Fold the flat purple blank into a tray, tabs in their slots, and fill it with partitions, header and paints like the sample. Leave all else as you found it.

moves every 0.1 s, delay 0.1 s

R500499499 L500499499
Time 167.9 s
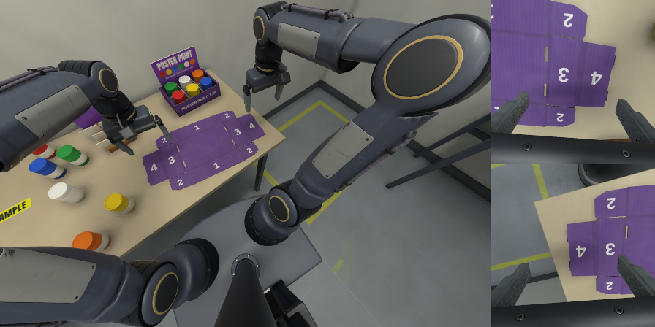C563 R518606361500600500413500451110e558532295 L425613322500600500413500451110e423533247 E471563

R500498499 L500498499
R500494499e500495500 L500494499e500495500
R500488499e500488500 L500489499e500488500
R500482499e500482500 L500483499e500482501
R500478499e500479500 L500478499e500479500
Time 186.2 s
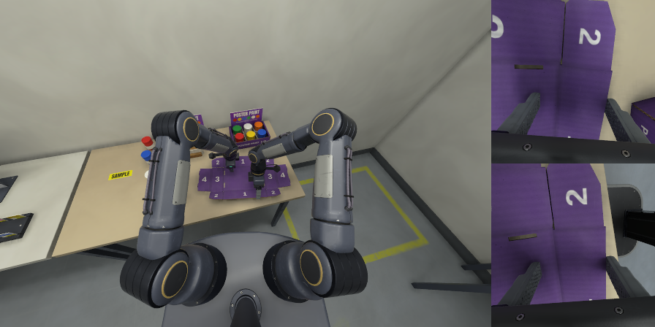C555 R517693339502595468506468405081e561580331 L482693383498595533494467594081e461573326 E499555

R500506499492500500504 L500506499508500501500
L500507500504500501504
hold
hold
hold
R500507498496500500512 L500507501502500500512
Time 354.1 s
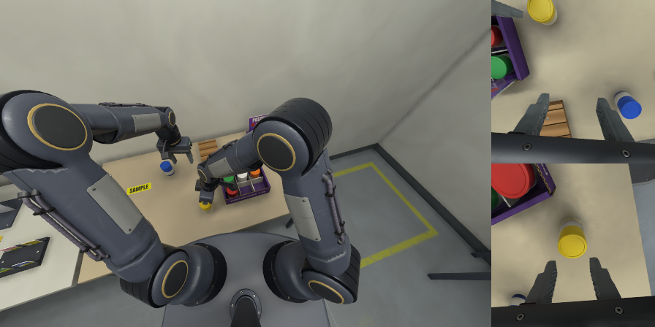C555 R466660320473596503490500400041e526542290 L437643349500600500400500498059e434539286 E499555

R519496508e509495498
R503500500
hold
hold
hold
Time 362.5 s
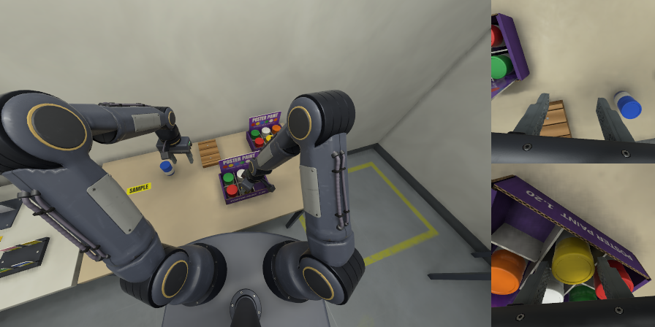C555 R503679339478596514446500416059e536551308 L436643350500600500400500497059e433539286 E499555

R514473500 L474517513505494501500
R536478500 L463524519507492501500
R555488501e544490493 L455528523509491501500
R565495501 L451530524510490501500
R566499500 L451529524510490502500
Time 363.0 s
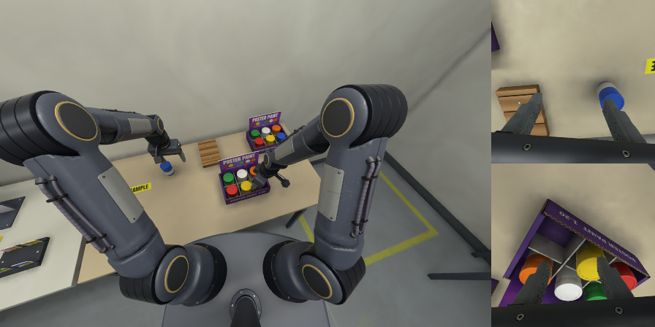C555 R522671340477596514446500416059e554544301 L416656360498599513401500484076e428545295 E499555

R566500500 L452529523509490502500
R567500500 L457526521508491502500
R565500500 L466520516507493502500
R559500500 L478512510505495502500
R546500500 L491504504
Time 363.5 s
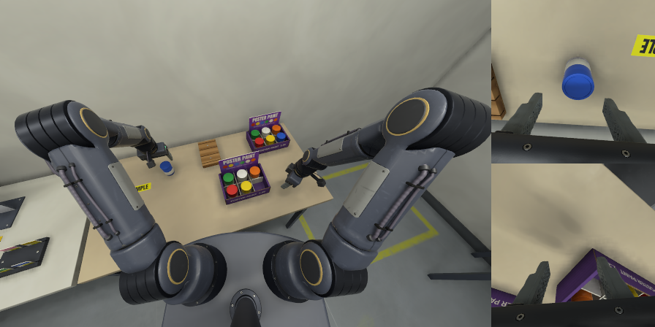C555 R558671340477596514446500416059e579545296 L396668369492597524405500469076e420555303 E499555

R531500500
R513500500
hold
hold
hold
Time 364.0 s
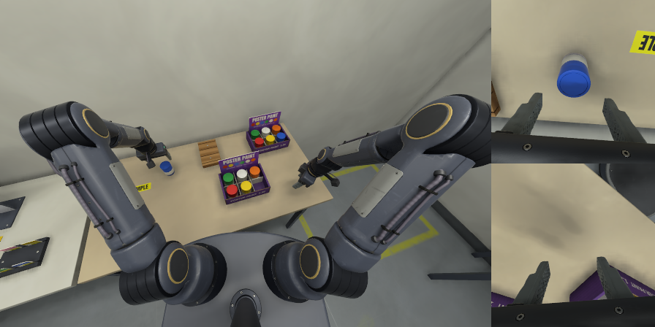C555 R563671341478596514446500416059e583546294 L396668369492597524405500469076e420555304 E499555

hold
L500511500
L500523501501500500500
L500531501
L499527501
L499517500
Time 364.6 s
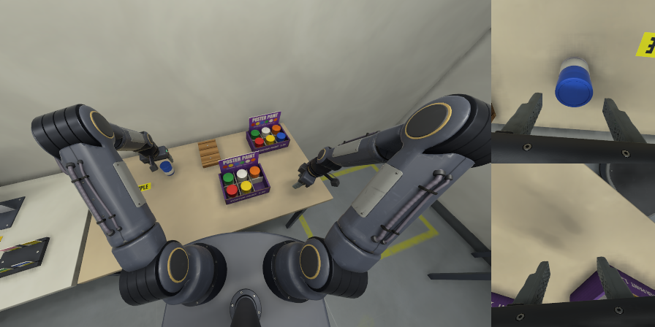C555 R563671341478596514446500416059e583546294 L396678370492597525405500469076e418562309 E499555

L500505500
L501500499
L501499499500500500460
L501499499500500500460
L500499499500500500460
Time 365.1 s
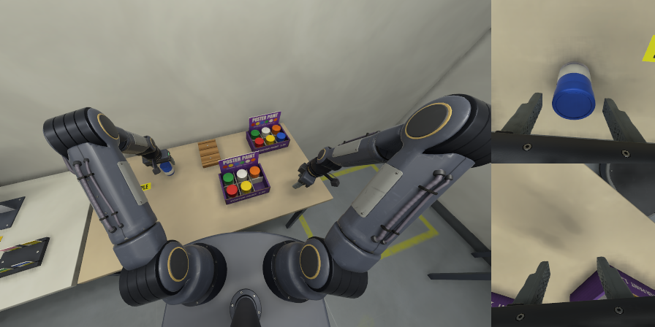C555 R563671341478596514446500416059e583546294 L396681371492596525405500469070e418563310 E499555

L500499499500500500460
L500499499500500500460
L500499499500501500490
L500499499500501500490
L500499499500500500490
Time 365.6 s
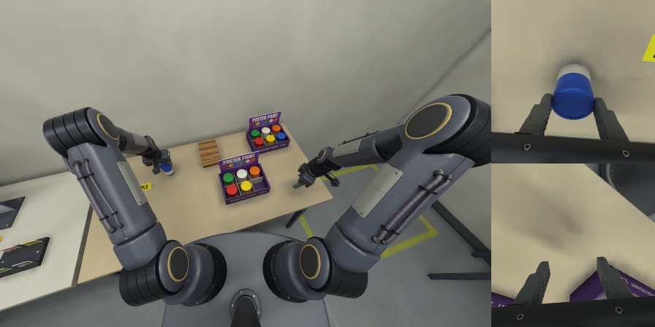C555 R563671341478596514446500416059e583546294 L396681370492597525405500470051e418563310 E499555

hold
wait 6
L499499499
hold
hold
hold
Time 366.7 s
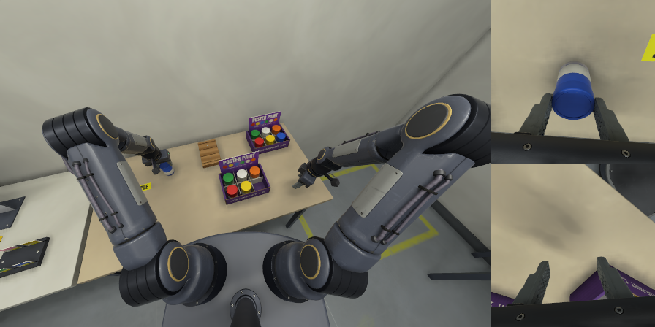C555 R563671341478596514446500416059e583546294 L396681370492597525405500470051e418563310 E499555

L501485499
L505472497
L521466489
L539468479
L553474473
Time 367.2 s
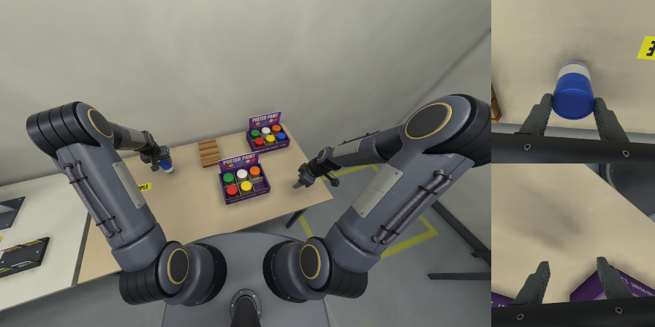C555 R563671341478596514446500416059e583546294 L404669366492596525405500470051e424553303 E499555

L558479471
L560482470
L560482470
L561484472
L562486476
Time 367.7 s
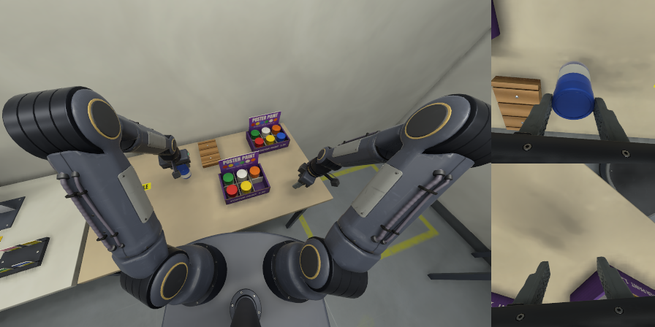C555 R563671341478596514446500416059e583546294 L434660352492596525405500470051e443540291 E499555

L564488480
L566490483
L566492486
L566492487
L568493488500501499500
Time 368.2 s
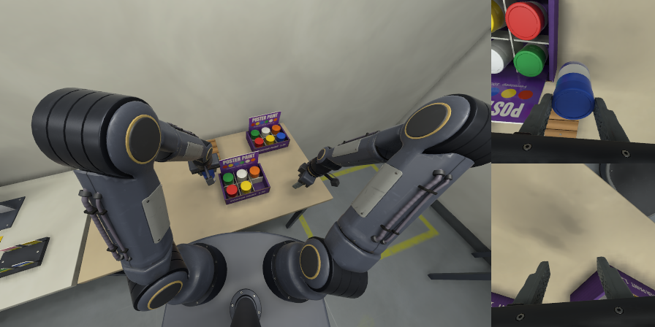C555 R563671341478596514446500416059e582546294 L468655344491596525405499469051e465536282 E499555

L568494490
L566498496
L567502501
L566505504
L562506506
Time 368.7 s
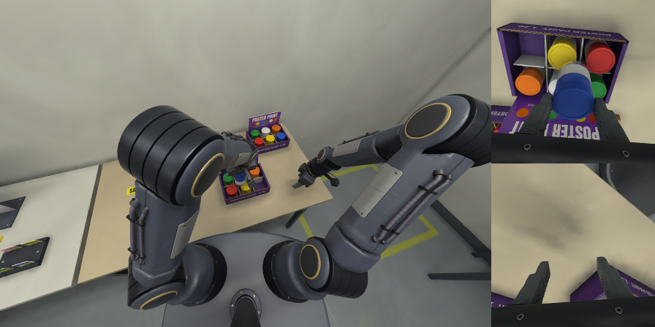C555 R563671341478596514446500416059e582546294 L506656343492597525405500470051e486541278 E499555

L553505506
L537504504
L519501502
hold
hold
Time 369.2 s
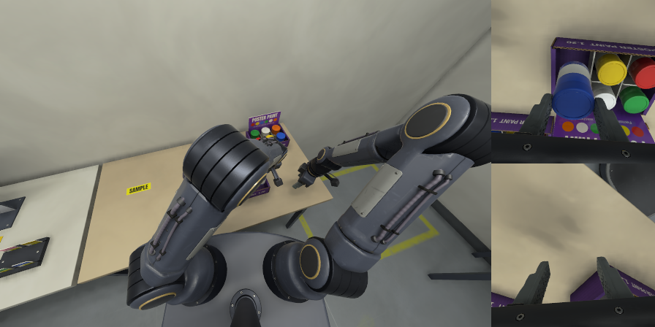C555 R562671341478596514446500416059e582546294 L519657344492597525405500470051e496548279 E499555

L499499499
hold
hold
L498499499
hold
hold
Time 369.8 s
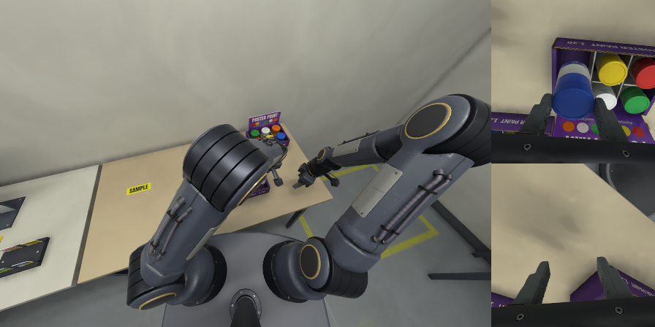C555 R563671341477596514446499416059e582546294 L519657344492597525405500470051e496548279 E499555

hold
L499511499
L498523499
L498534500
L498537500500501500500
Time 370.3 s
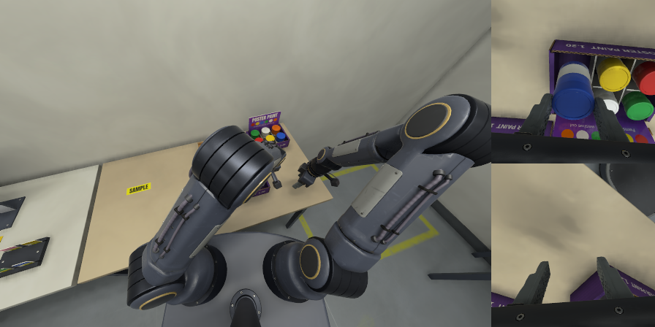C555 R563671341478596514446500416059e582546294 L519666345492597525405500470051e499552282 E499555

L498534500
L498527499
L499520499501500500500
L499514499
L499507499
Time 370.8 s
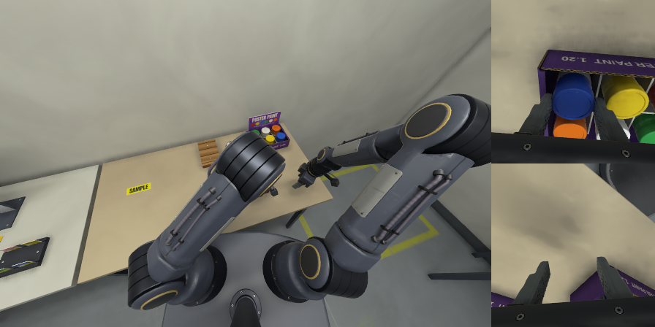C555 R562671341478596514446500416059e582546294 L519680345492596525404500471051e505560287 E499555

hold
hold
L499500499500500500510
L499500499500500500508
hold
hold
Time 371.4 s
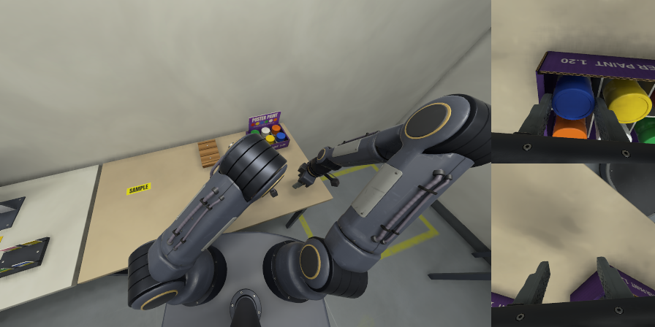C555 R563671341477596514446500416059e582546294 L519680345492596526404500471061e505560288 E499555

hold
hold
L499493499
L499481499
L489473498500500500521
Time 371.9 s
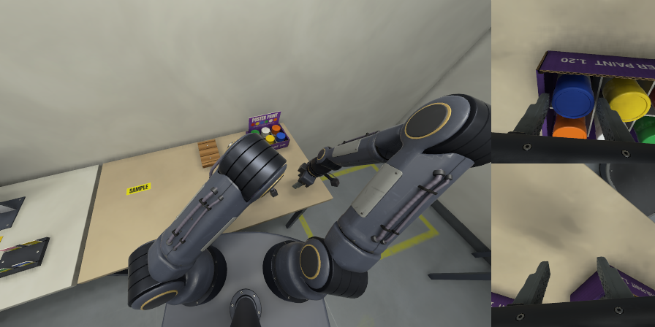C555 R562671341477596514446499416059e582546294 L519677345492596525404500471059e504558286 E499555

L470473495
L452480493
R499499499 L442487492
L439491491
L438492491
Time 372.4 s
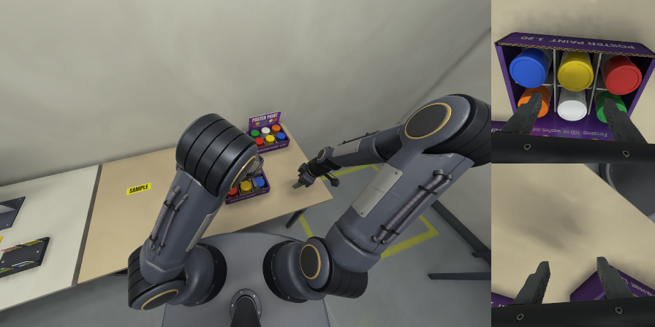C555 R563671341477596514446499416059e582546294 L496668342492596525404500471080e488546285 E499555

L436492491
L437493491
L437493491
L440493491
L447494492
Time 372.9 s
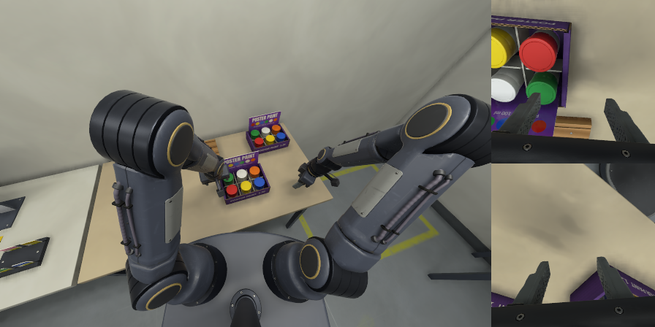C555 R563671341477596514446499416059e583546294 L464664338493596525404500471080e466538286 E499555

L458495493
L472496496
hold
hold
hold
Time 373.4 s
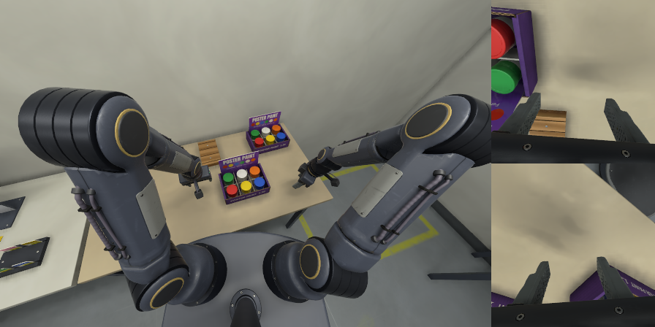C555 R563671341478596514446500416059e583546294 L452663336492596525404500471080e457537285 E499555

hold
L499499499
hold
R499499499
hold
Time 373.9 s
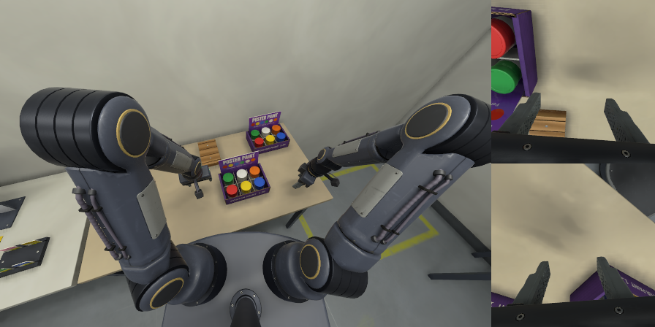C555 R563671341478596514446500416059e583546294 L452663336492596525404500471080e457536285 E499555

hold
hold
hold
hold
hold
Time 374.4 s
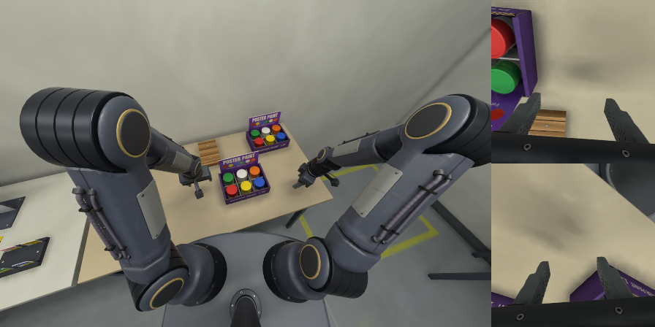C555 R563671341478596514446500416059e582546294 L452663336492596525404500471080e457536285 E499555

done
